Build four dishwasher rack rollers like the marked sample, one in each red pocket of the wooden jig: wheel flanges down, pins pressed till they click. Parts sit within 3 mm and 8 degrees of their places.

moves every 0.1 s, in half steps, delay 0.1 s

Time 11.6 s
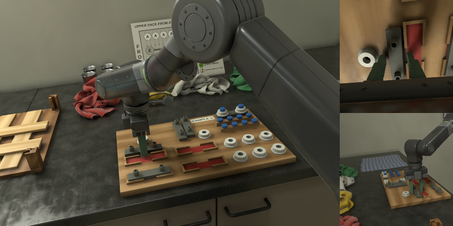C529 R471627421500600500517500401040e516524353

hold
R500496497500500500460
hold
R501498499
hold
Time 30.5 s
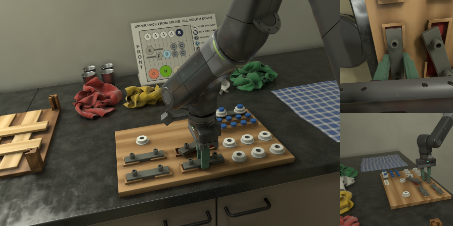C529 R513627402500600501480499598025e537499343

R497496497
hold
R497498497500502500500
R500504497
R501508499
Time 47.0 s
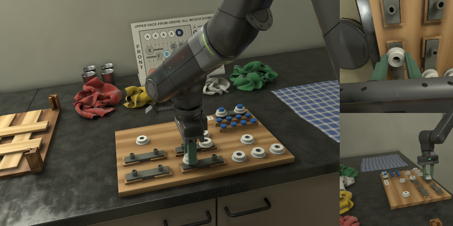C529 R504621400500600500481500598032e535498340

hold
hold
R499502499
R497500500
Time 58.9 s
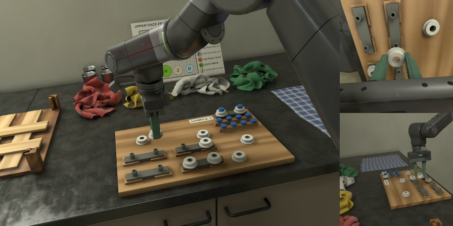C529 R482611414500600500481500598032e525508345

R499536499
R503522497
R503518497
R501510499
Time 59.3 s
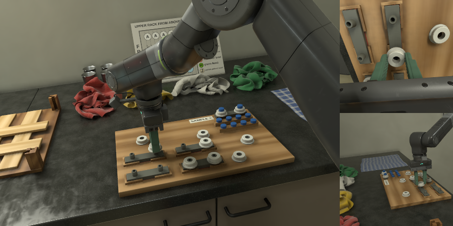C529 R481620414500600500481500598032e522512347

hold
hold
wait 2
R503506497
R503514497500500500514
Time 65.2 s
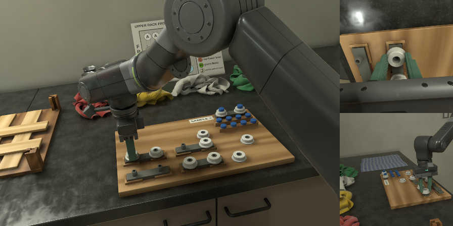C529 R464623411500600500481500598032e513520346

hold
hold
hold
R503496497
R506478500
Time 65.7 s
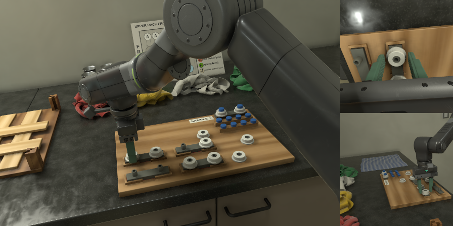C529 R464624411500600500481500598044e513520346

R517462507
R547468522
R579484537
R601496550
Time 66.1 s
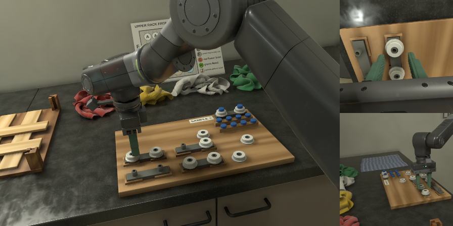C529 R468619413500600500481500598044e517517346

R610498554
R614498556
R613498555
R613498555
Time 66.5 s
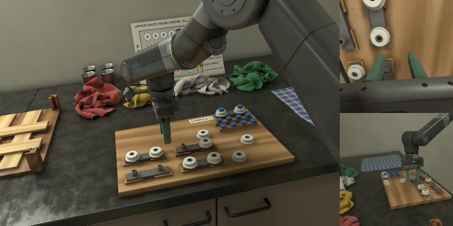C529 R491618425500600500481500598044e528513353

R609498553
R587498540
R558498526
R529498512
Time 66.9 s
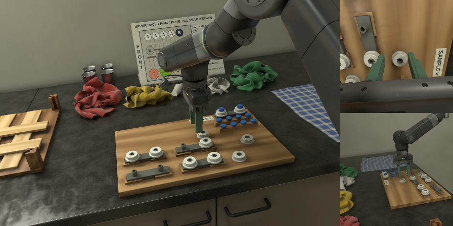C529 R513618436500600500481500598044e538512359

R511498503
hold
hold
R501520499
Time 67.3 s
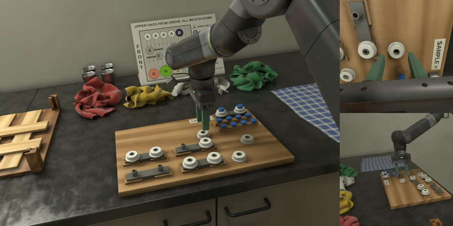C529 R517618437500600500481500598044e540512361

R501542499
R501544499
R501528499500500500460
R502510496500500500460
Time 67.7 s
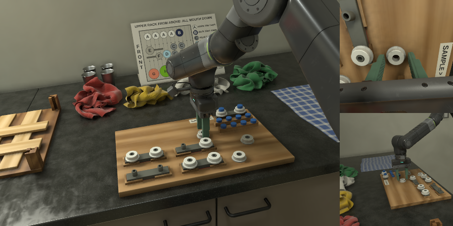C529 R517626438500600500481500598044e539516363

R502502496500500500460
R501498499501500501460
hold
R501498499500500500500
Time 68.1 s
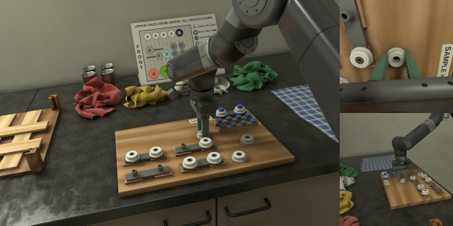C529 R517627437500600500481500598032e539516363

R501496499
R501482499
R500462494
R490434480
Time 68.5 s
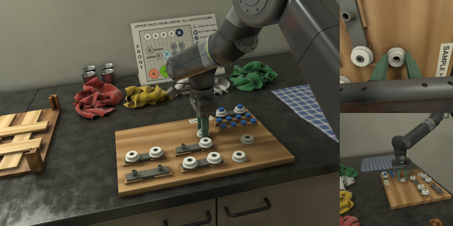C529 R517625438500600500481500598032e539516363

R474416462
R453426435
R441452419
R447476429
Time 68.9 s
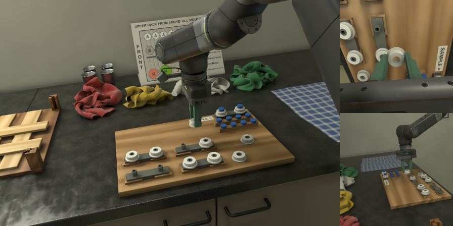C529 R509610427500600500481500598032e539506354

R464492451
R484498474
R496498490
hold
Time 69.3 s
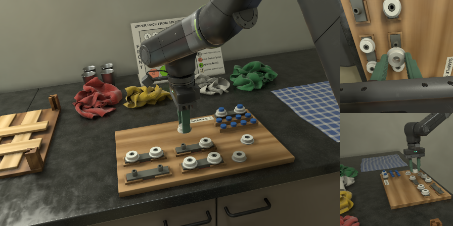C529 R502608419500600500481500598032e536502346

hold
R496530496
R490558495
R492556497
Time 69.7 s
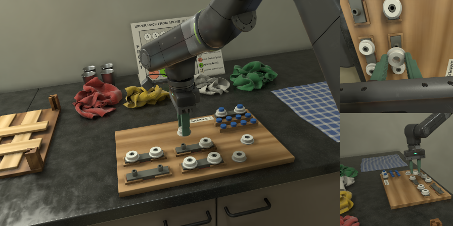C529 R501613418500600500481500598032e535503347

R499534499
R503522497
R503518497
R501510499
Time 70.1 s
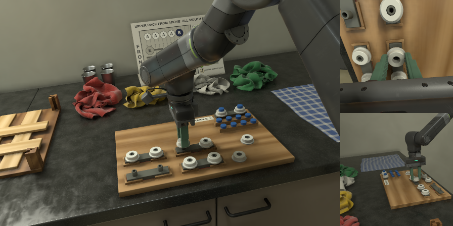C529 R501621418500600500481500598032e532507350

hold
hold
R499504496
R499500496
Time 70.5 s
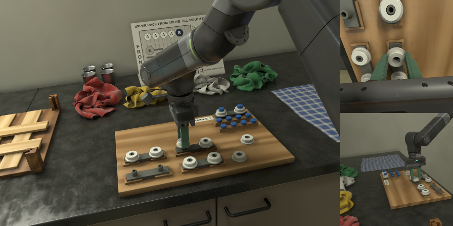C529 R501621418500600500481500598032e532508350

R497500494
hold
R502496496
R503498497
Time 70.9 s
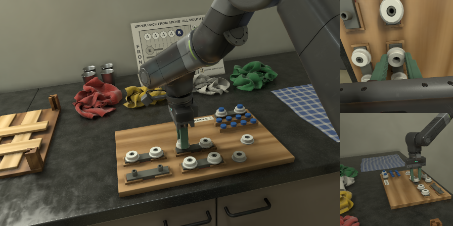C529 R500621418501600500481500598032e532508350

R504502499
R503504500
R501502499
hold
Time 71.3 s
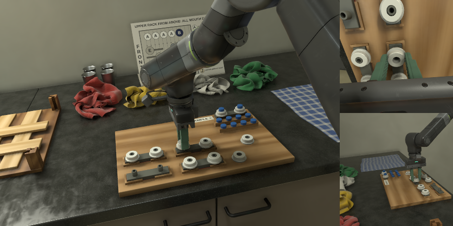C529 R500622418500600500481500598032e532508350

hold
R501504499
R501512499500500500514
R503510497500500500512
hold
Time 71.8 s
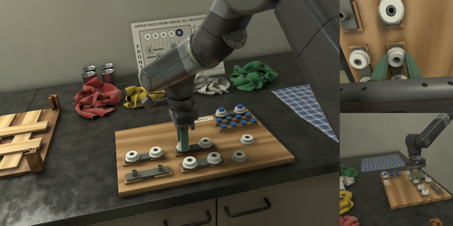C529 R500624418500600500481500598032e531509351

hold
R504496499
R521478503
R544462507
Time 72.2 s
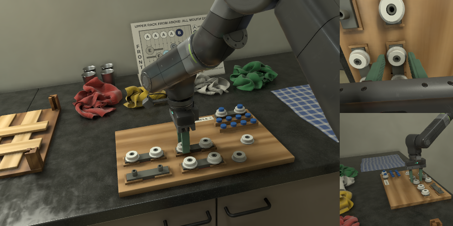C529 R501623418500600500481500598044e531509351

R579468513
R607486517
R618496521
R619498519
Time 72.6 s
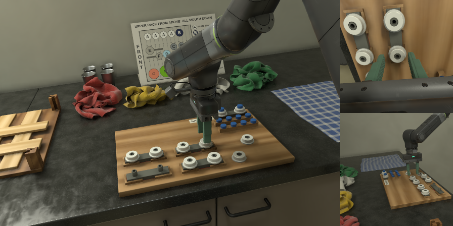C529 R519618421500600500481500598044e540503351

R618498518
R612498518
R588498515
R560498510
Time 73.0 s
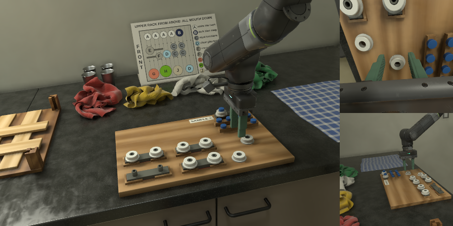C529 R544618425500600500481500598044e553501354

R530498503
R510498499
hold
hold
R500522497
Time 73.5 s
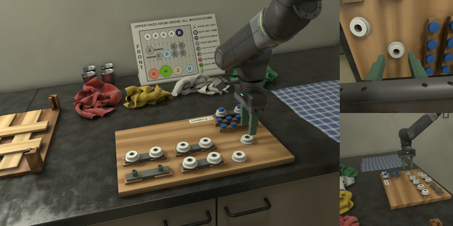C529 R549618427500600500481500598044e556500355

R500544497
R501544499
R501528499500500500460
R501512499501500501460
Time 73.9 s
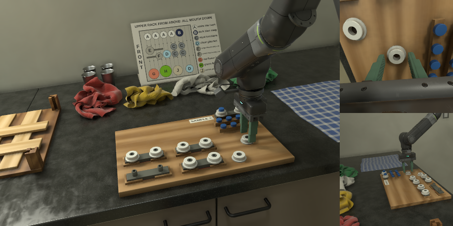C529 R549625426500600500481500598044e555504359

R500502497501500501460
hold
R501498499500500500467
hold
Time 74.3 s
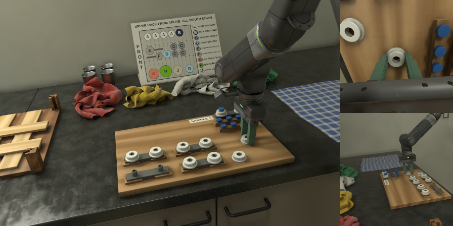C529 R549627426500600500481500598032e555504359

R500496497
R496482496
R486462491
R457436476
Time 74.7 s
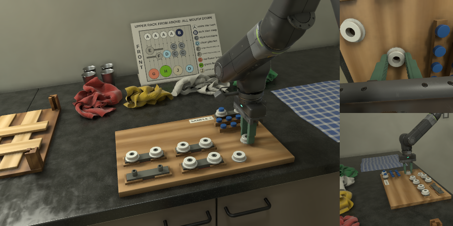C529 R549626426500600500481500598032e555504358

R427416463
R405426451
R397452445
R394478444
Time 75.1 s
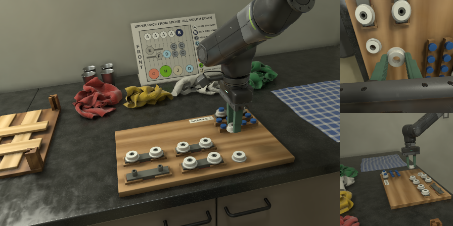C529 R534611419500600501481500598032e551496347

R393492446
R391498444
R393500443
R394498444
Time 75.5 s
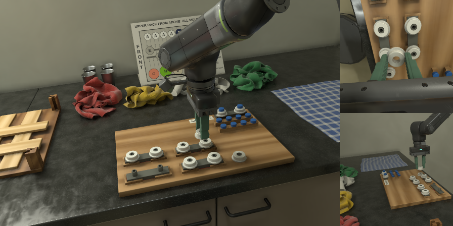C529 R511608408500600500481500598032e541495339

R400498448
R422498457
R448498472
R475498484
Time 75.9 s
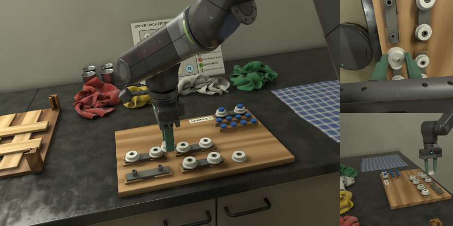C529 R489608398501600500481500598032e532497334

hold
hold
hold
hold
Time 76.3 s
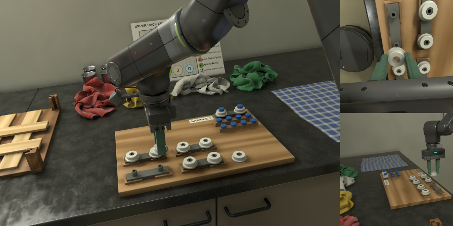C529 R486608396500600500481500598032e530497333

R496530498
R490558495
R492556497
R499534499
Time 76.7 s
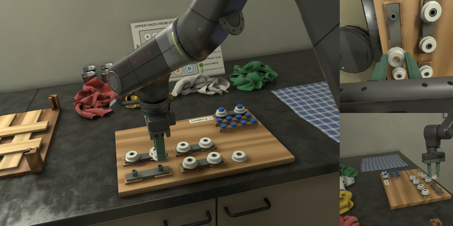C529 R485615396500600500481500598032e527500335

R503522497
R503518497
R501510499
R501502499
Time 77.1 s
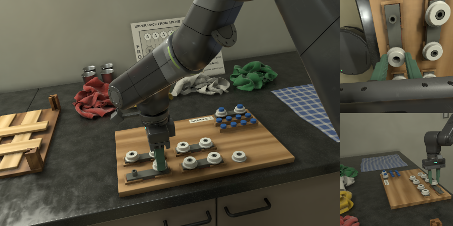C529 R484621396500600500481500598032e525503337

hold
hold
R501506499
R501514499500500500514
R501510499500500500512
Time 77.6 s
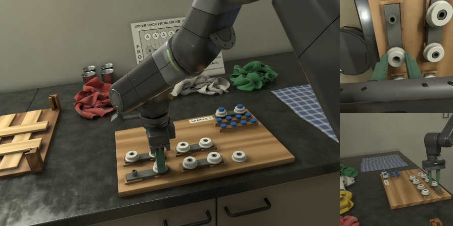C529 R484623396500600500481500598032e524503338

hold
R503498497
hold
hold
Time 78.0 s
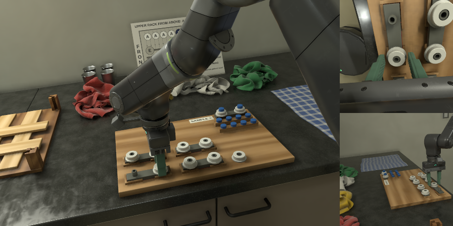C529 R484624396500600500481500598044e524504338

R501496499
R507478499
R517462501
R546468507
R578486516
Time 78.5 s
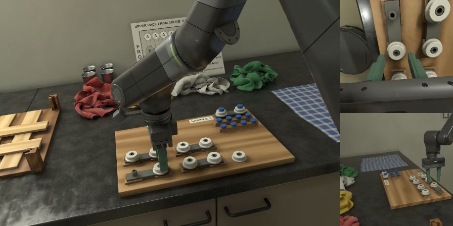C529 R487619396500600500480500598044e526502337

R604496520
R613498522
R616498522
R618498524
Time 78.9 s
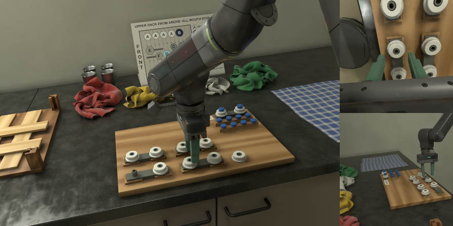C529 R509618401500600500481500598044e537497339

R618498524
R612498520
R588498515
R559498509
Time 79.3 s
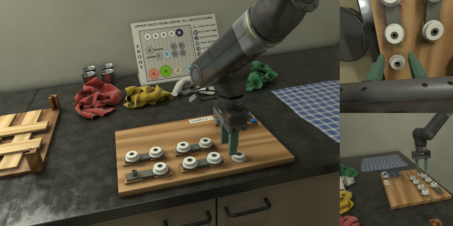C529 R533618405499600500481500598044e548494342

R528498504
hold
hold
R500500497
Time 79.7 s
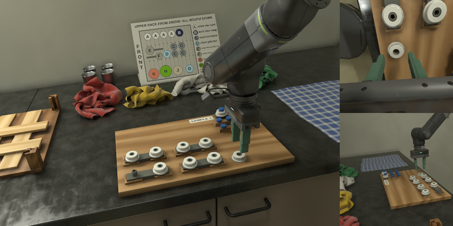C529 R538618407500600500481500598044e552493343

R501504499
R503522497
R503540497
R500540497
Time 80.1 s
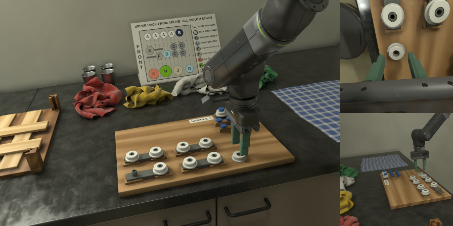C529 R539622406500600500481500598044e551494345

R500528497500500500460
R500512497500500500460
R501502499501500501460
hold
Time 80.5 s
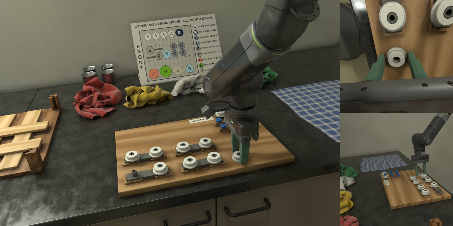C529 R538627406500600500481500598044e550497348

R501498499500500500500
R501498499500500500490
R500496497500500500490
R497482497500500500490
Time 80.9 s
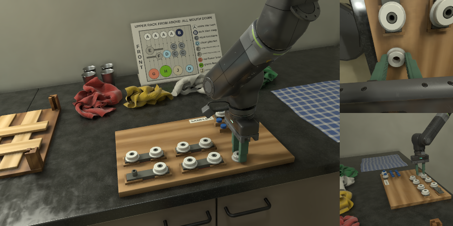C529 R538627407500600500481500598032e550497348

R485464495
R452436489
R422418481
R398428476
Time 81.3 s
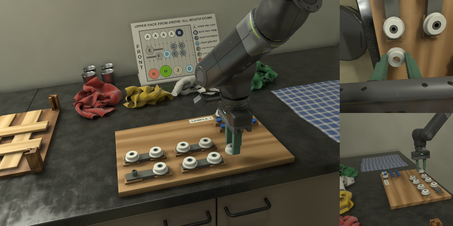C529 R531617405500600500481500598032e549494343

R385452474500500500500
R381476472
R381492472
R383498474
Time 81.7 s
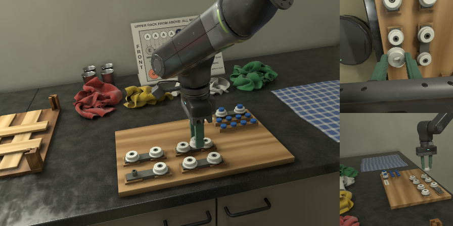C529 R506608400501600500481500598032e541492335

R383500474
R383498474
R389498475
R413498481
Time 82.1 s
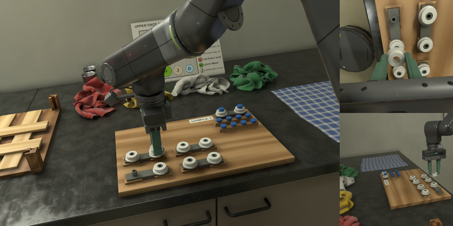C529 R480608395501600500481500598032e529498333

R441498485
R472498493
hold
hold
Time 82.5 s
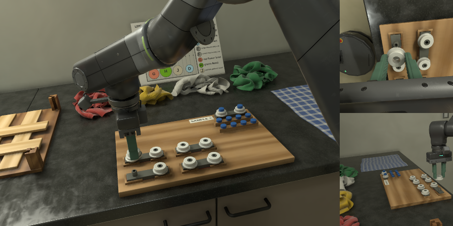C529 R469608393500600500481500598032e521502332

R503498497
R500504497
R495530497
R492554497
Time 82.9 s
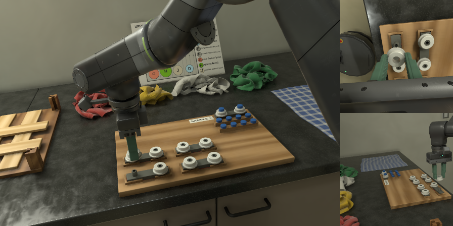C529 R469610393500600500481500598032e521502332

R495552497
R500534497
R501522499
R501518499
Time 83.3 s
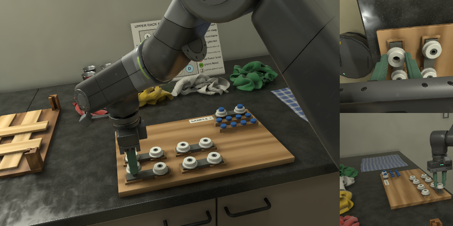C529 R468620392500600500481500598032e517507335

R501510499
hold
hold
hold
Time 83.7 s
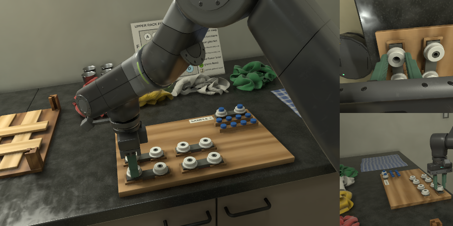C529 R468622392500600500481500598032e516508335

hold
R501498499
R501504499
R501512499
R501512499500500500514
R501506499500500500512
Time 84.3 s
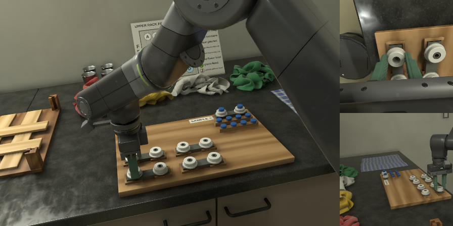C529 R468624392500600500481500598032e516509336

hold
hold
R504486499
R508468503
